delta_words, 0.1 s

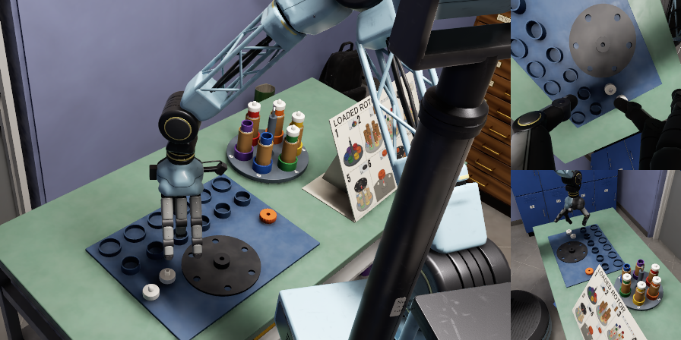R -75 982 1036, 0 100 1, 17 1 -98, 64, tips 0 -45 176, 30 125 157, 0 43 178, -30 124 157. Camera 2007, 6 62 78, 99 -10 0

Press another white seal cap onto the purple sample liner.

R left 14 down 29 near 41 ccw 5 open 1t500500500i500500501m500500500r500500500
